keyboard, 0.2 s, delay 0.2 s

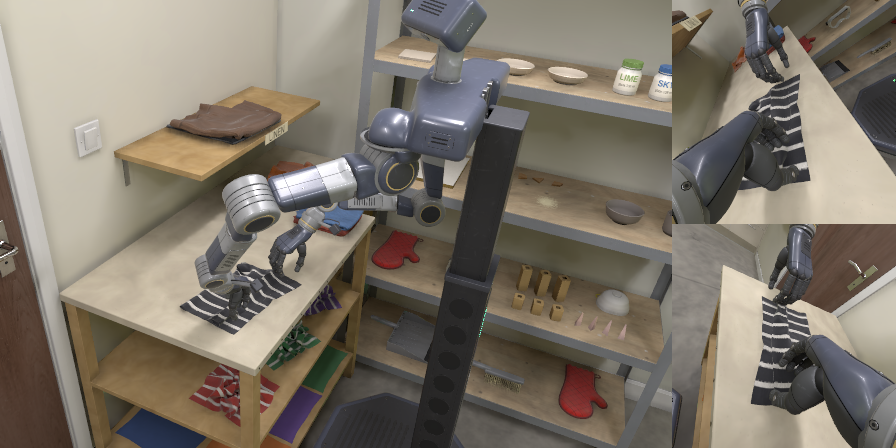R -69 977 1381, -4 100 -2, -84 -5 -54, 38, tips 15 20 124, 21 73 125, 4 73 125, -13 74 121, -28 76 109. L -189 980 1190, 1 100 3, -24 3 -97, 38, tips 15 -20 124, 21 -73 125, 4 -73 125, -12 -74 122, -27 -76 110. Base. Camera 1837, 4 50 86, 100 -7 0

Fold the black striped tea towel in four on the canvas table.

R> d1 f2 s2 q1 L> f1 e2 x1
